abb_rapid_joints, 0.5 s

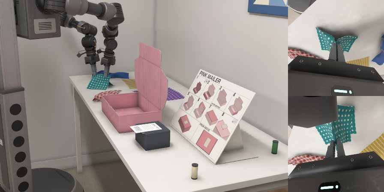R joints 81 -1 -120 67 -51 10 45, 530 -5 866, -7 16 -98, 89 45 1, 8. L joints 69 16 -98 89 -65 -21 95, 493 70 866, 8 -16 -98, 89 45 0, 2. Torso joints 856. Base. Camera -785 -1880 1412, 63 72 -29, 75 -66 1
T_ROB_R: MoveAbsJ [80.8,-1.4,-120.1,66.9,-51.4,9.5,45.1], vmax, fine, tool0;
T_ROB_R: g_MoveTo 8.2;
T_ROB_L: MoveAbsJ [69.4,16.0,-97.9,89.0,-65.1,-20.6,95.3], vmax, fine, tool0;
T_ROB_L: g_MoveTo 1.8;
Set_torso [856.4];
Set_base [0.0,0.0,0.0];

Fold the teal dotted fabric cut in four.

T_ROB_R: MoveAbsJ [88.7,2.9,-116.4,78.9,-55.2,9.4,52.5], vmax, fine, tool0;
T_ROB_R: g_MoveTo 6.6;
T_ROB_L: MoveAbsJ [78.4,16.0,-98.4,97.9,-70.4,-15.6,104.9], vmax, fine, tool0;
T_ROB_L: g_MoveTo 2.9;
Set_base [-0.1,0.0,0.0];
